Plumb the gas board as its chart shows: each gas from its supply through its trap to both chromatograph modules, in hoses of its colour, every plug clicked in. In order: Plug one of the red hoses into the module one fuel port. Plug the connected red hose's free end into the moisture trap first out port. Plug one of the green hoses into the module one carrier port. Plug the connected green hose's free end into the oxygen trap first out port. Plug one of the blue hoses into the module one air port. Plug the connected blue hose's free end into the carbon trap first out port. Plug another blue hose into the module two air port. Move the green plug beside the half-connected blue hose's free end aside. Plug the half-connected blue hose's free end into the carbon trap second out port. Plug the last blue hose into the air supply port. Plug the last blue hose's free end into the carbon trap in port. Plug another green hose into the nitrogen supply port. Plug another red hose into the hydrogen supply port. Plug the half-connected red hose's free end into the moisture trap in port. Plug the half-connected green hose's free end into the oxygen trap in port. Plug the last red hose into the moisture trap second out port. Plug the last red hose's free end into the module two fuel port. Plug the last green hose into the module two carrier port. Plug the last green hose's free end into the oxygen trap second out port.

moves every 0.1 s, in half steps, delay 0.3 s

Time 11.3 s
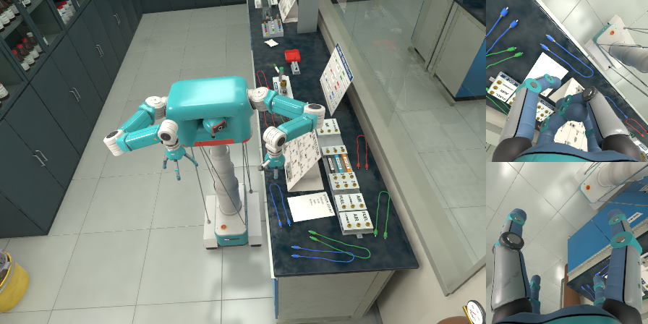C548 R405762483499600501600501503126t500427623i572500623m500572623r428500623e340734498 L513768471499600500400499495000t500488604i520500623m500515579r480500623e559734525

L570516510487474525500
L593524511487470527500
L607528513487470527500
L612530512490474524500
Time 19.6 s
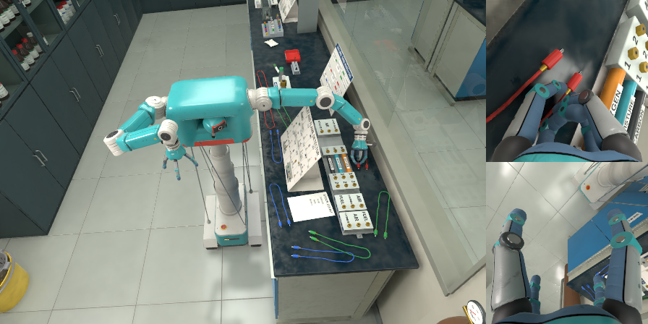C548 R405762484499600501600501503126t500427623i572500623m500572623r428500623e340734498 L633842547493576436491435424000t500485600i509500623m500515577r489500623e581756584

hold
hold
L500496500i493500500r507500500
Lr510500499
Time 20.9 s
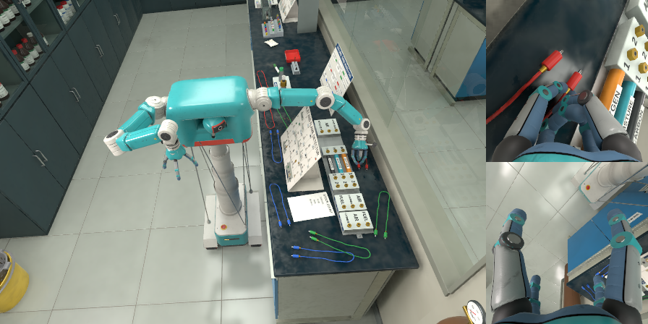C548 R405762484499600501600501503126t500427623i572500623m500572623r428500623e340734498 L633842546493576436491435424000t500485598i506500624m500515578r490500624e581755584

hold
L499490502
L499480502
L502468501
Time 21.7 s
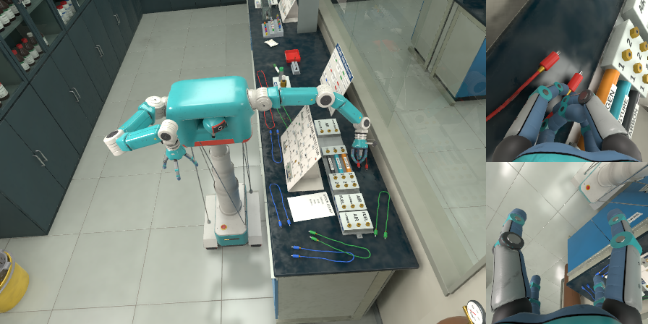C548 R405762484499600501600501503126t500427623i572500623m500572623r428500623e340734498 L633838546493576436491435424000t500485599i506500623m500515577r490500623e581750584

hold
L500478500
L498462499501498503500
L497468497500490515500
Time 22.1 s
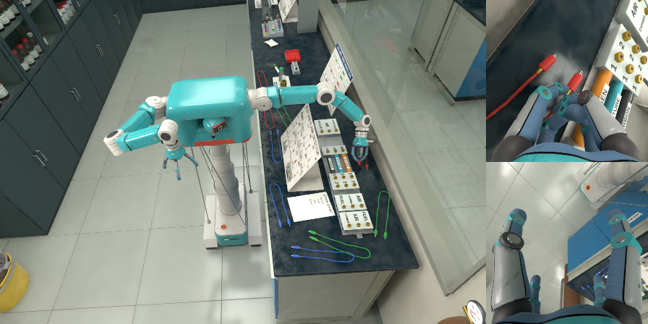C548 R405762484499600501600501503126t500427623i572500623m500572623r428500623e340734498 L633836546493576436491435424000t500485598i506500623m500515578r490500623e581749584

L490482487498480530500
L477486467499474539500
L462484445499472543500
L450480429501472544500
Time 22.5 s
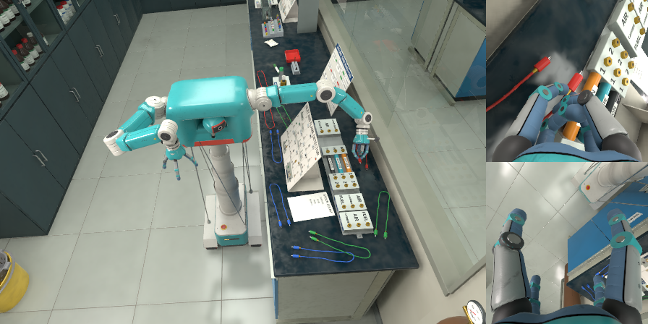C548 R405762484499600501600501503126t500427623i572500623m500572623r428500623e340734498 L631830545489575435505435424000t500485599i506500623m500515578r490500623e581745584

L444480418502474542500
L442484417503476538500
L440484416504478536500
L439484413504480532500
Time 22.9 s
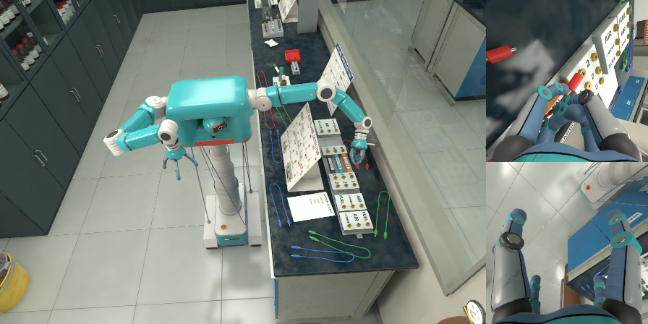C548 R405762484499600501600501503126t500427623i572500623m500572623r428500623e340734498 L621827530480570432540443429000t500485599i506500623m500515577r490500623e580741581

L439484413505482530500
L438484415505482530500
L442486417505482528500
L442484417505482528500
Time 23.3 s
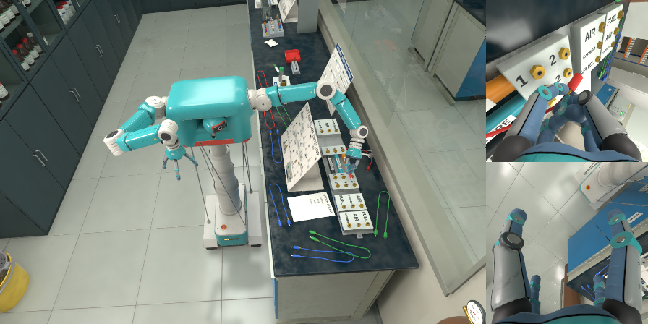C548 R405762484499600501600501503126t500427623i572500623m500572623r428500623e340734498 L606824508472566430566461436000t500485598i506500623m500515578r490500623e580738579

L442484417507482531500
L446484421507482531500
L453484426507482531500
L454482429508482532500
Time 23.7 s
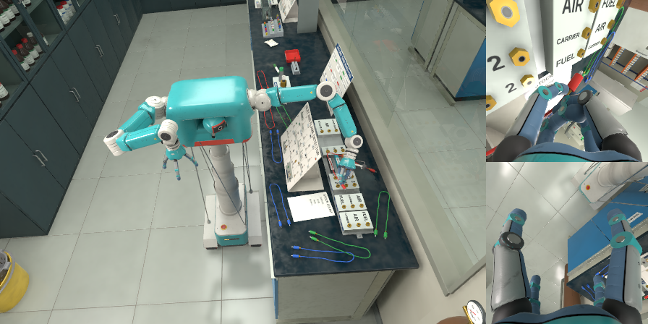C548 R405762484499600501600501503126t500427623i572500623m500572623r428500623e340734498 L593821490468563429581480445000t500485599i506500623m500515577r490500623e580740574

L456482429512480533500e494508456
L459480428513478536500e493510454
L461478427514476539500e493514456
L467480434518474540500e490510457
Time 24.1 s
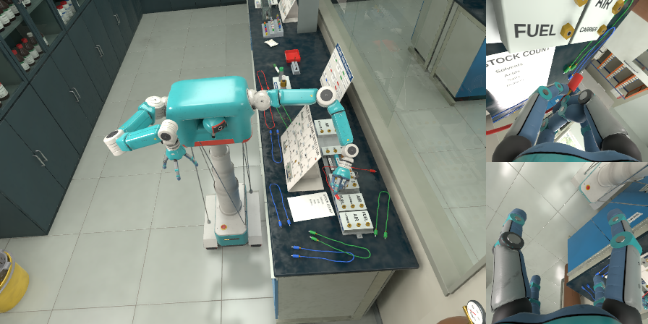C548 R405762484499600501600501503126t500427623i572500623m500572623r428500623e340734498 L583818473463559428591505458000t500485599i506500623m500515577r490500623e580743566

L474476439519472543500e488506451
L482474445523470544500
L490470452524468545500
L501466466528466547500
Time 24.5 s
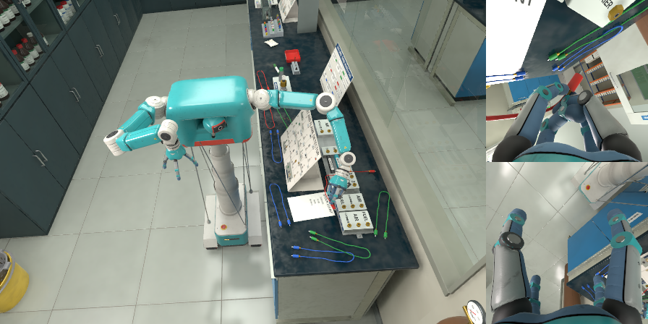C548 R405762484499600501600501503126t500427623i572500623m500572623r428500623e340734498 L577814460460557428591534476000t500485598i506500623m500515577r490500623e577745556

L512466481531464545500
L527464503532462544500
L539464525532462542500
L552466546532464537500
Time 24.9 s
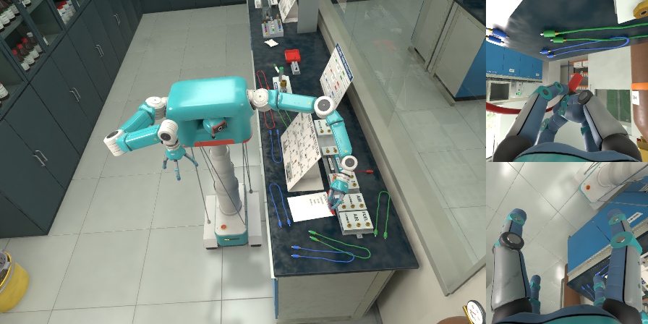C548 R405762483499600501600501503126t500427623i572500623m500572623r428500623e340734498 L577808452459558430576565509000t500485599i506500623m500515577r490500623e575743549

L558476559527468533500
L558500563525470528500
L552526557522474525500
L538548540513484514500
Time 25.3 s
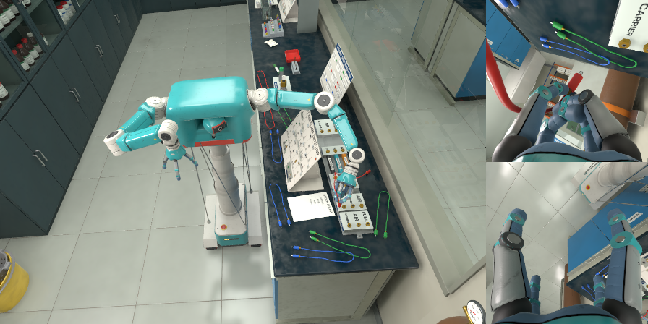C548 R405762484499600501600501503126t500427623i572500623m500572623r428500623e340734498 L589802462461562432545577545000t500485599i506500623m500515577r490500623e576738554

L522560525
L510556513
L502542505
L501522503
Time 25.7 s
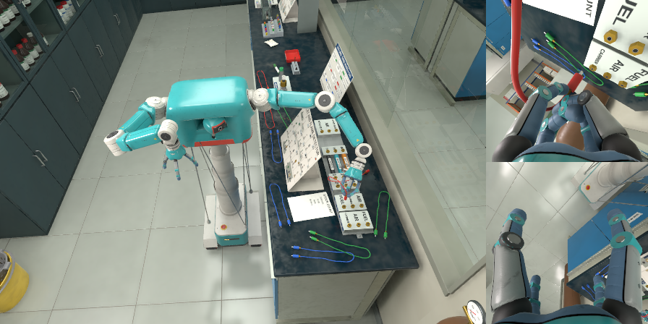C548 R405762483499600501600501503126t500427623i572500623m500572623r428500623e340734498 L596813470462565434533576556000t500485598i506500623m500515577r490500623e577742554

hold
hold
hold
hold
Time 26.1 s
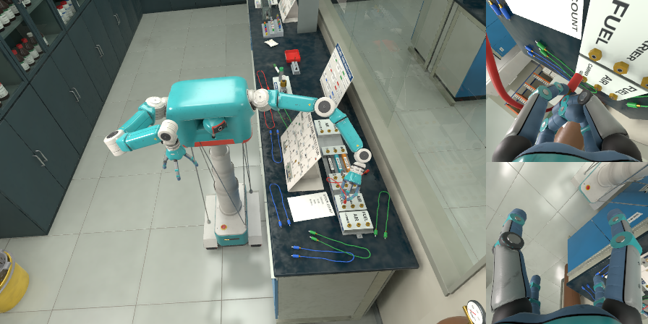C548 R405762484499600501600501503126t500427623i572500623m500572623r428500623e340734498 L596818470462565434533576556000t500485599i506500623m500515577r490500623e576746553

L501502503499500502500
L504508506497500501500
L504516506497500501500
L502520505497500501500
L500522504
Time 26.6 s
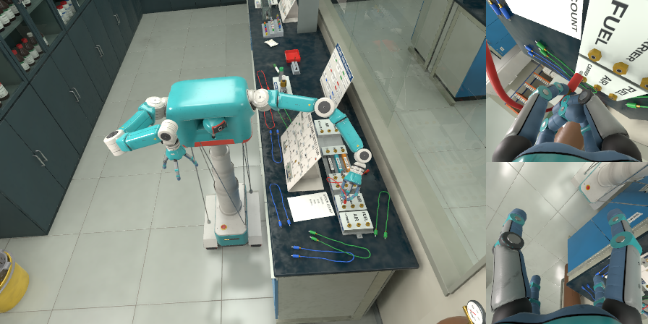C548 R405762484499600501600501503126t500427623i572500623m500572623r428500623e340734498 L597819471461564434533577555000t500485598i506500623m500515577r490500623e576747553

L501518503
hold
hold
L499496502
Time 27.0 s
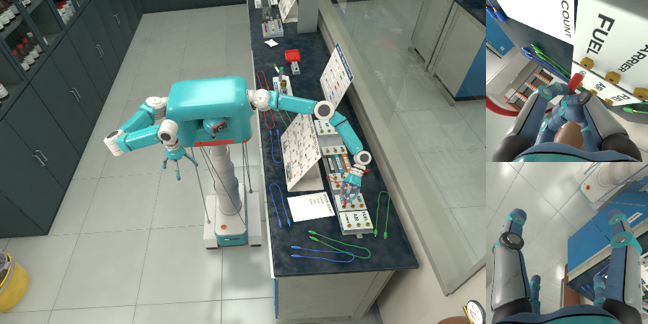C548 R405762484499600501600501503126t500427623i572500623m500572623r428500623e340734498 L597824471461563433532577554000t500485598i506500623m500515577r490500623e576751552

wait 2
L500498500
L499500502
L499504502
L501506503
L501504503
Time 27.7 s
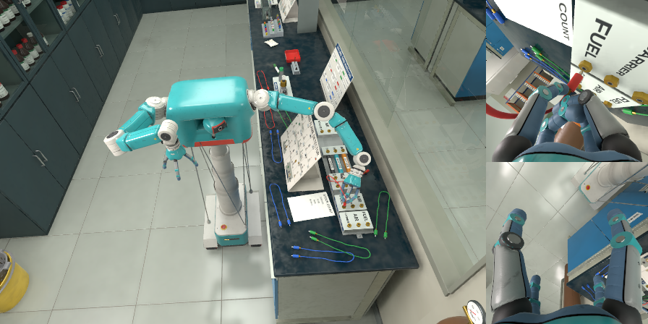C548 R405762484499600501600501503126t500427623i572500623m500572623r428500623e340734498 L597824471461563433532577554000t500485599i506500623m500515577r490500623e576752552

L499504502
hold
hold
hold
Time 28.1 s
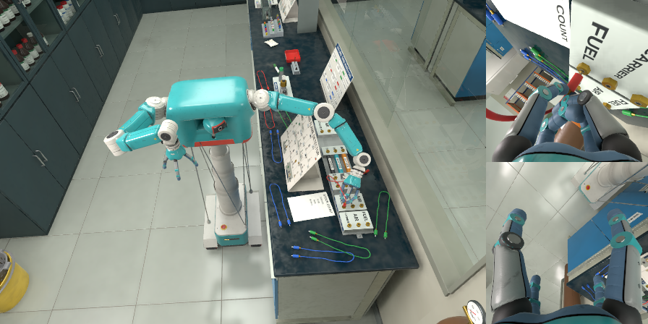C548 R405762484499600501600501503126t500427623i572500623m500572623r428500623e340734498 L597825471461563433532578554000t500485598i506500623m500515577r490500623e576753551

L501506503
L500510504
L500512504
L500514504i501500500r506500500
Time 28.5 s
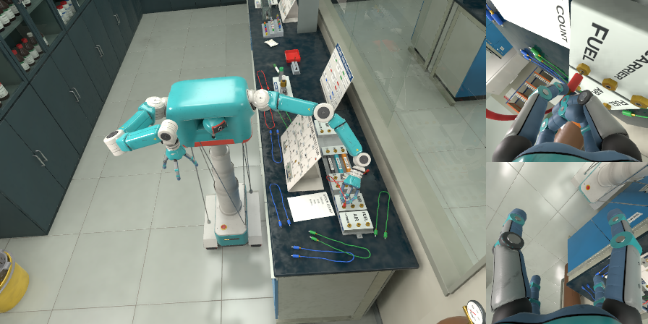C548 R405762484499600501600501503126t500427623i572500623m500572623r428500623e340734498 L597826471461563433532578554000t500485599i506500623m500515577r490500623e576753551

L500516504i502500501r510500499
L498518504i502500501
L498522504r511500497
L498524504i495500498r508500497
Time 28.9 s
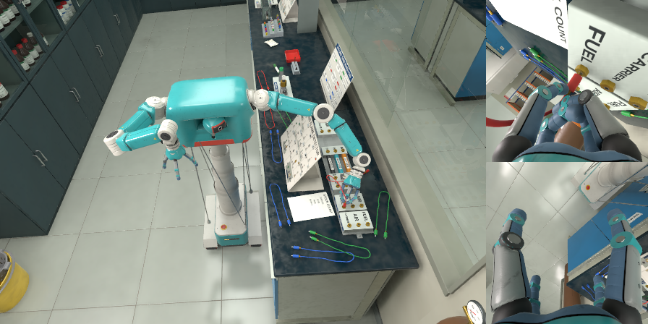C548 R405762484499600501600501503126t500427623i572500623m500572623r428500623e340734498 L598827472461562432532578554000t500485599i508500624m500515577r492500624e576754551

L498524504i490500496r505500496
hold
hold
hold
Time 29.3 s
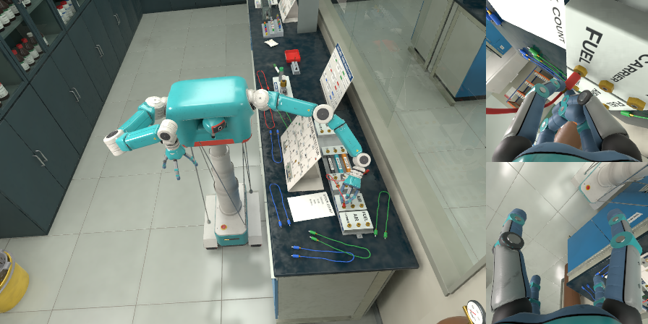C548 R405762484500600501600500503126t500427623i572500623m500572623r428500623e340734498 L598827472461562432532579553000t500485598i512500625m500515577r496500624e576755551

Lr498500500
Lr497500500
L499522502r497500500
L501518498
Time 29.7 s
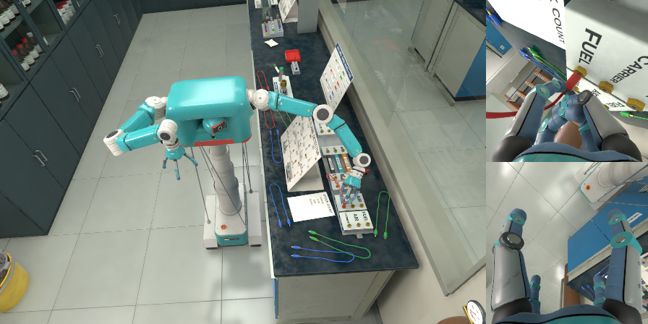C548 R405762484500600501600500503126t500427623i572500623m500572623r428500623e340734498 L598827472461562432532578553000t500485599i510500624m500515577r494500623e575755551

Lr503500499
L502516501r505500499
hold
hold
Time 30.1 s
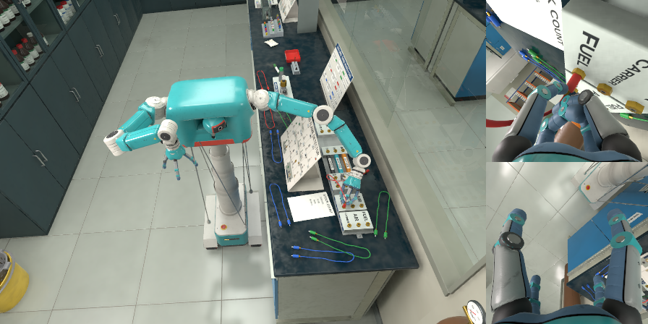C548 R405762484500600501600500503126t500427623i572500623m500572623r428500623e340734498 L598828472461562432532578553000t500485599i507500623m500515577r490500623e575756550

hold
L500508500
L500502500
L500496500
L499494502
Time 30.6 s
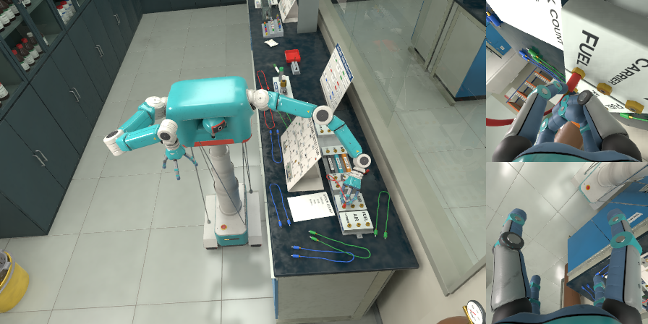C548 R405762484500600501600500503126t500427623i572500623m500572623r428500623e340734498 L598828472461562432532578554000t500485598i508500624m500515577r491500623e575756550

L500494500r503500499
Lr505500498
Lr507500497
Lr509500496
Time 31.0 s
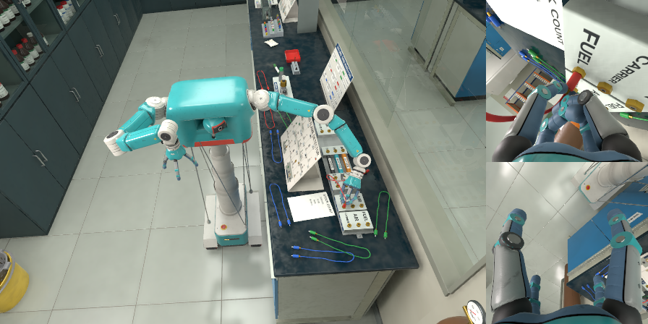C548 R405762484499600501600501503126t500427623i572500623m500572623r428500623e340734498 L598828472461563433532577554000t500485599i508500624m500515577r491500624e575755551

Li508500501r496500499
L499496502i510500500r490500500
Li510500500
Li510500499r489500500
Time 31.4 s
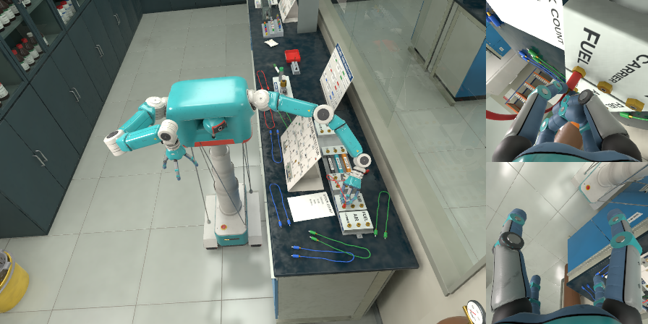C548 R405762484499600501600501503126t500427623i572500623m500572623r428500623e340734498 L598827472461563433532577555000t500485599i508500624m500515577r492500624e575755551

Li505500499
Lr497500500
hold
hold
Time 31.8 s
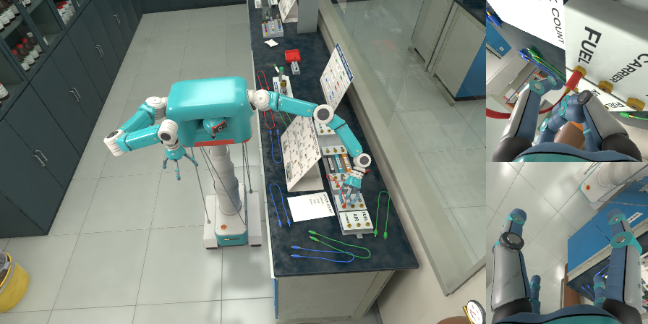C548 R405762484499600501600501503126t500427623i572500623m500572623r428500623e340734498 L598827471461563433532577554000t500485598i520500623m500515577r481500623e576755551

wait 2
L508482516
L518464534
L524450545503500497500
L524446551508500492500e510442537
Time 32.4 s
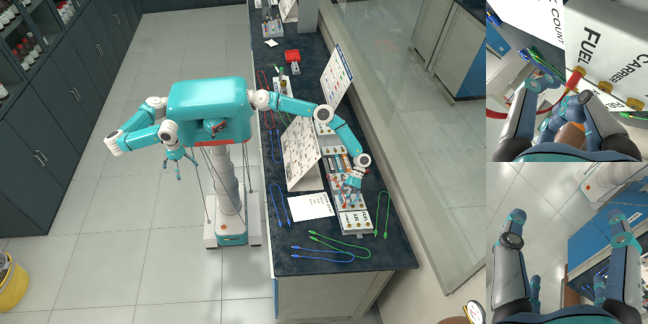C548 R405762483499600501600501503126t500427623i572500623m500572623r428500623e340734498 L599826473461563433532577555000t500485599i520500623m500515577r480500623e576753552

L518450566515502485500e508426549
L509456582522504479500
L502464592523504477500
L498472592524504480500
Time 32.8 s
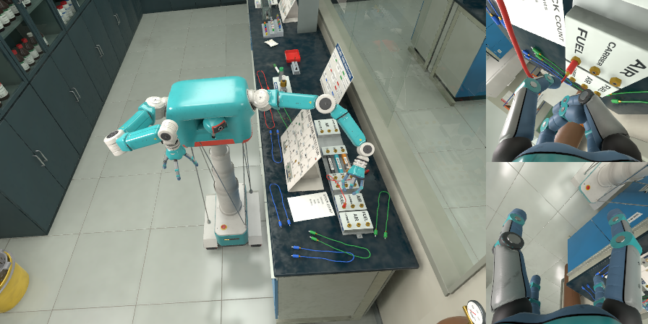C548 R405762483499600501600501503126t500427623i572500623m500572623r428500623e340734498 L604816484465570437537572559000t500485598i520500623m500515577r480500623e578740561

L498476588524506480500
L498480582524506480500
L499484574527506477500
L504488569531508474500
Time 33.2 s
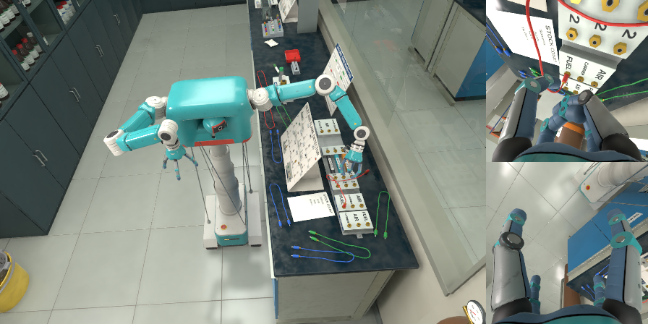C548 R405762484499600501600501503126t500427623i572500623m500572623r428500623e340734498 L604810504477584452550553569000t500485599i520500623m500515577r480500623e578728578

L509494560537508470500
L512498553543508466500
L518502540548510464500
L523506529551510461500
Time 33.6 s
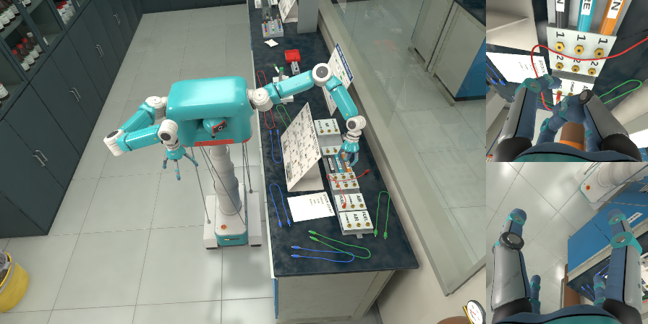C548 R405762484499600501600501503126t500427623i572500623m500572623r428500623e340734498 L605808520493596474561525575000t500485600i520500623m500515576r480500623e575723588

L524508510555510458500
L524508495557510457500
L527516481557508457500
L528528475550506463500
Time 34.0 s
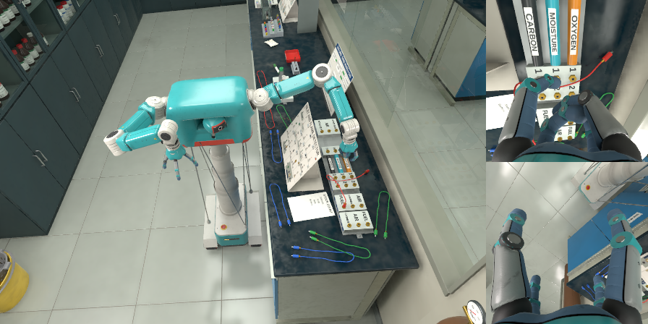C548 R405762484499600501600501503126t500427623i572500623m500572623r428500623e340734498 L610809527521597511567478571000t500485598i520500623m500515577r480500623e577725582

L525546482532502475500
L521558496516502487500e496542442
L515556506507500494500
L508542506
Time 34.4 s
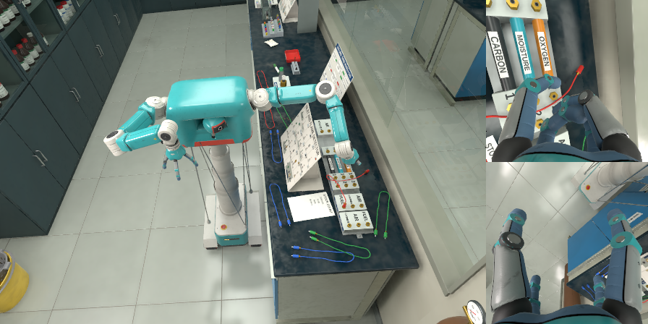C548 R405762483499600501600501503126t500427623i572500623m500572623r428500623e340734498 L617817523546578542558437553000t500485599i520500623m500515576r480500623e578737562

L504524506
hold
hold
hold
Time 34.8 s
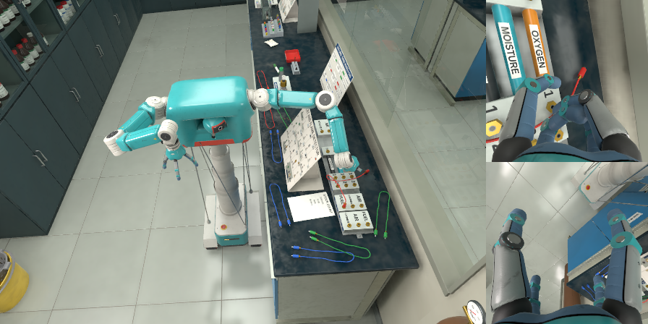C548 R405762483499600501600501503126t500427623i572500623m500572623r428500623e340734498 L619825524547576544556436552000t500485598i520500623m500515576r480500623e577742557

L504482502497500501500
L513468501493500501500
L533472503486500503500
L554488505481498505500
L563512509483498504500
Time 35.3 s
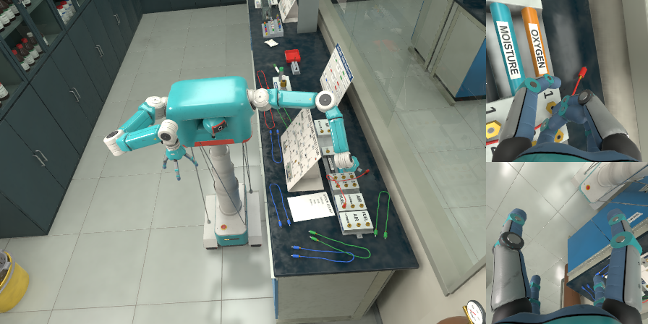C548 R405762483499600501600501503126t500427623i572500623m500572623r428500623e340734498 L620823524547577542557437553000t500485599i520500623m500515576r480500623e578740559

L560532512488500502500
L539546510495500502500
L522552509
L510548506
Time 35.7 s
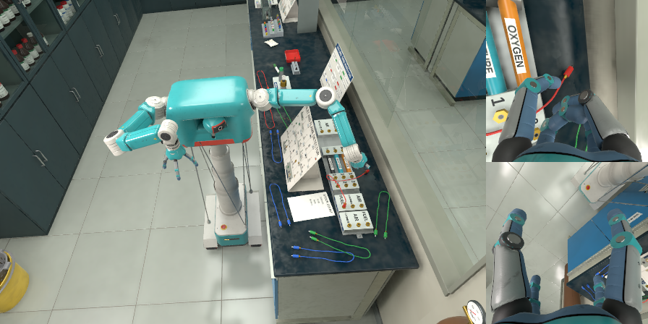C548 R405762484499600501600501503126t500427623i572500623m500572623r428500623e340734498 L631823525545583533558445560000t500485600i520500623m500516576r480500623e578741561

L507536505
L503518503
hold
hold
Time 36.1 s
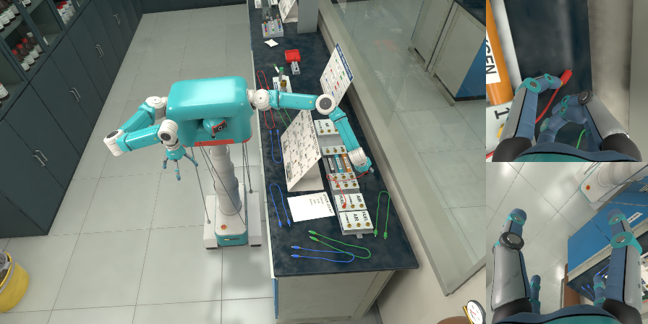C548 R405762484499600501600501503126t500427623i572500623m500572623r428500623e340734498 L636835527544584533558446561000t500485598i520500623m500515576r480500623e578748557

L503504503
L506510507
L505516504
L504518502498500499500
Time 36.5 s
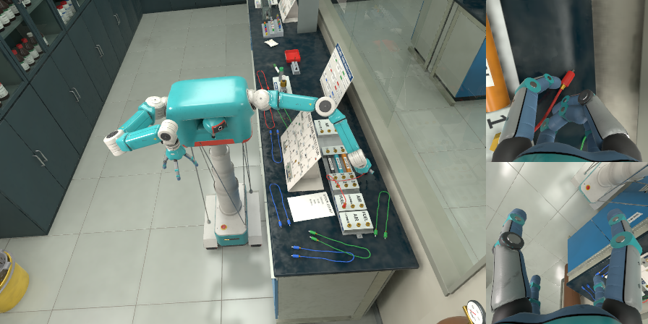C548 R405762484499600501600501503126t500427623i572500623m500572623r428500623e340734498 L637836527544584532558446561000t500485599i520500623m500515576r480500623e578749557

L500518500
L498514499
L498508499
hold
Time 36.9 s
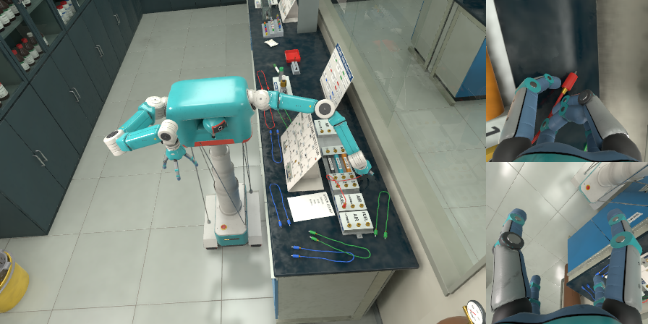C548 R405762484499600501600501503126t500427623i572500623m500572623r428500623e340734498 L637840527544584532558446561000t500485598i520500623m500515576r480500623e577752556

hold
hold
L497500501509504489500
L496502500517506479500
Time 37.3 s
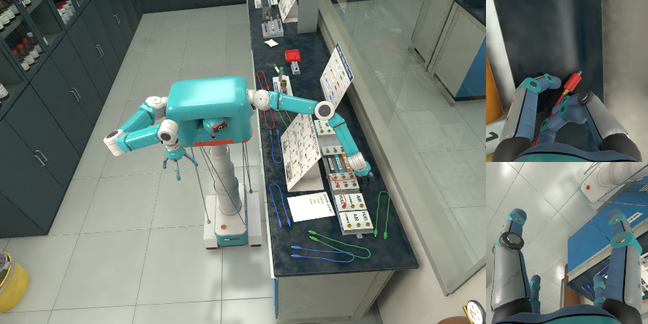C548 R405762484499600501600501503126t500427623i572500623m500572623r428500623e340734498 L637842527544584532558446561000t500485599i520500623m500515576r480500623e577753555

L496502498513504484500
hold
hold
hold
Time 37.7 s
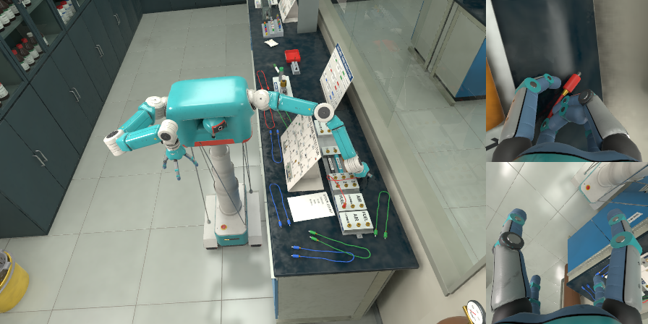C548 R405762483499600501600501503126t500427623i572500623m500572623r428500623e340734498 L637842527553576537554436554000t500485599i520500623m500516576r480500623e576755553

hold
L498502499505510493500
L496504498508516486500
L496504498
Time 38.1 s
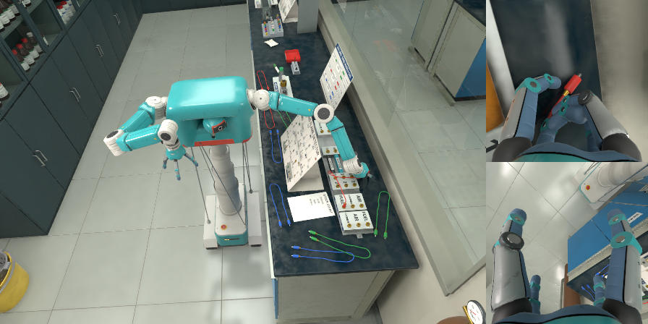C548 R405762484499600501600501503126t500427623i572500623m500572623r428500623e340734498 L637842527554576537554435554000t500485598i520500623m500515576r480500623e576755552

L496506500503504497500
L495506502m500503504
Lm500504502
Lm500505501
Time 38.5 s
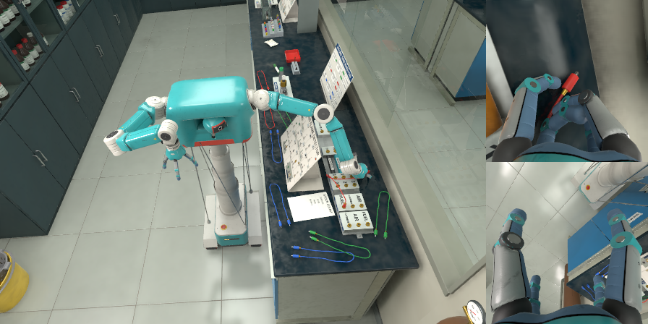C548 R405762484499600501600501503126t500427623i572500623m500572623r428500623e340734498 L637842526560571536553431549000t500485599i520500623m500516576r480500623e576755552

Li490500500m500505501r510500500
Lm500506500
hold
Lm500506500
